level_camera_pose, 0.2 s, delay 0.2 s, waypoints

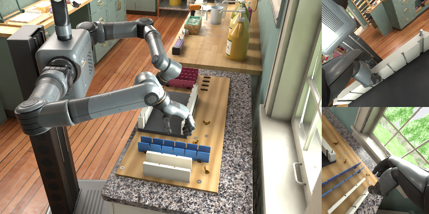R 60 663 864, 0 100 1, 100 0 8, 39, tips 17 19 124, 26 74 125, 6 74 124, -15 74 121. L -46 798 1280, -1 100 2, 96 2 -27, 17, tips 17 -29 124, 25 -63 125, 6 -63 124, -14 -63 121. Base. Camera 874, 0 55 84, 100 0 0
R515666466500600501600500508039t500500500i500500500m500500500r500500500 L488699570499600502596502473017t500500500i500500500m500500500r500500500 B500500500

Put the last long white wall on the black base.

Rt500499500i500501500 L488699570498600502596502473022t500503500i500498500m500498500r500497500
